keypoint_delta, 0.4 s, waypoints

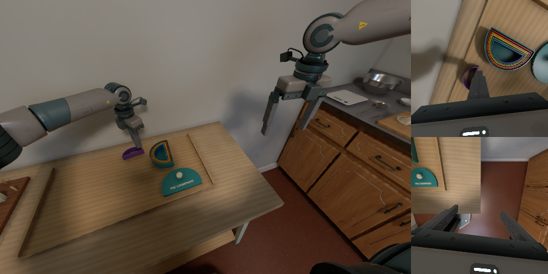R 258 309 397, 0 100 0, 97 0 23, 128. L -320 509 526, 0 100 0, 82 -1 -57, 0. Base. Camera 591, 0 66 75, 100 0 0

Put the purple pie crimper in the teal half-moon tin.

R500500500501501500501501500 L454506506493500494507500506 B500500500
